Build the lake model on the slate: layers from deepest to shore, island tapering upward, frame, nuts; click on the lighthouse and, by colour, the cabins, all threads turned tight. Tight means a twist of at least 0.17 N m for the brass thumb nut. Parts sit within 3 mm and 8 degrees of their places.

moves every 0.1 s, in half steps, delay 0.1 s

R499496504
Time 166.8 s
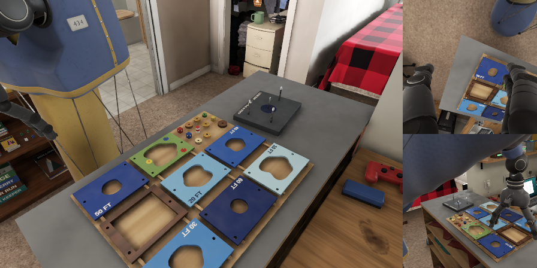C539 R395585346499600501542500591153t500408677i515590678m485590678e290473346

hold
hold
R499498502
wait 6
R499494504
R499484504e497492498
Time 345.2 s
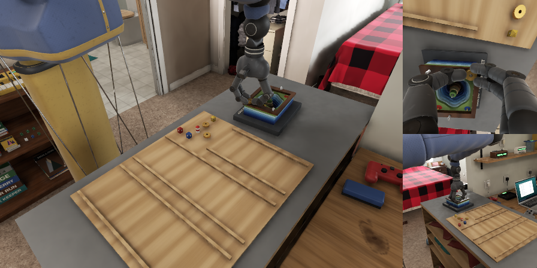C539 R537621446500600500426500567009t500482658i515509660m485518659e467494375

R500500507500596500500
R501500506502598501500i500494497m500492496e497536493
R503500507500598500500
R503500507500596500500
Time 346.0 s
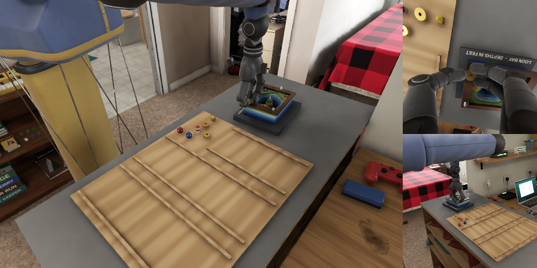C539 R536621447500600500559500581009t500482658i515509660m485518659e465508372

R502500501500598500500e495526497
R502500501500596500500
R502500501500596500500
R500500500500596500500i500495498
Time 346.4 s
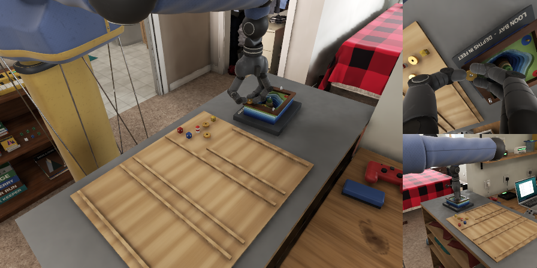C539 R536621448500600500598500520009t500482658i515509660m485518659e464514372

R500500500500594500500e496524499
R498500499500572500500t500504498i500497499m500495498
R497500498500534500500t500499500i500499500m500499500
R497500498t500498500i500501500m500501500
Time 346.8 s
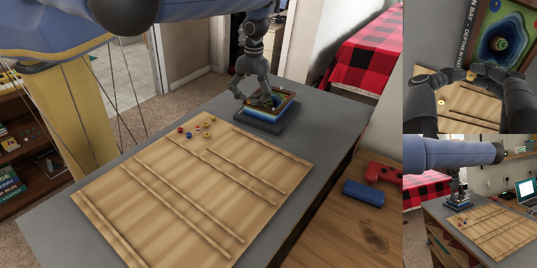C539 R537621448500600500590500457010t500482658i515509660m485518659e464519372

Rt500497500i500503500m500502500
Rt500497500i500504500m500504500
Rt500495501i500511500m500506500
Rt500497500i500514500
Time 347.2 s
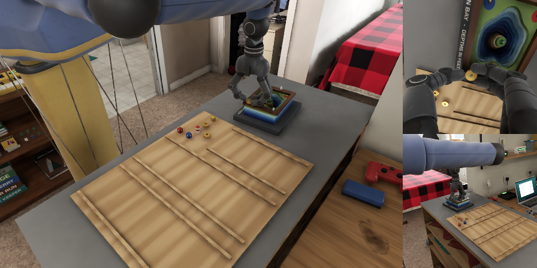C539 R537621448500600500588500453015t500479658i515511660m485521660e463519372

Rt500499500i500514500m500501500
Ri500509500m500498500
Ri500501500
Ri500497500
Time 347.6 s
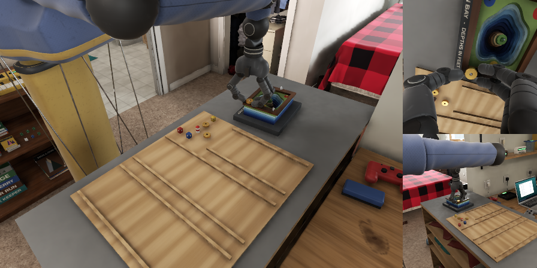C539 R536621447500600500588500453027t500476658i515527660m485524660e463519371

hold
hold
Ri500499501
hold
R499498502500478500500
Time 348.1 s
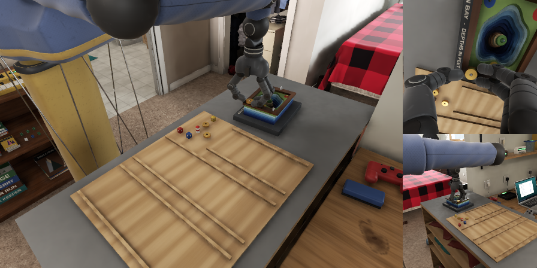C539 R536621448500600500588500453025t500476658i515523660m485523660e463519371

R499498502500440500500
R499496502500414500500e503474499
R499496502498404499500
R500496500498404499500
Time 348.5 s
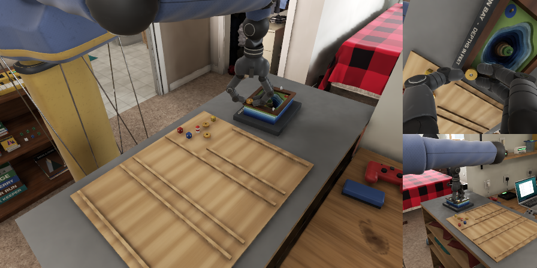C539 R536621447500600500600500500025t500476658i515523660m485523660e464514371

R500498500500404500500
R502496501500404500500e503476502
R499498502500404500500
R501496503500402500500
